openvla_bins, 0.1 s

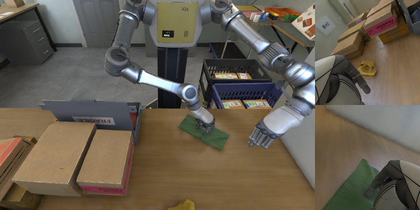R 235 123 833, 1 72 69, 82 39 -42, 19, tips 15 26 134, 16 76 135, 7 47 79, -11 43 71. L 336 124 552, -6 75 66, 87 -28 40, 15, tips 15 -28 134, 16 -73 135, 7 -47 80, -11 -43 71. Base. Camera 682, -1 -72 -69

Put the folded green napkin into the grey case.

128 128 128 128 128 128 63 129 129 128 128 127 128 128 128 128 128 128 128 128 128 128 128 128 128 39 128 128 128 128 128 128 128 128 128 128 128 128 128 128 128
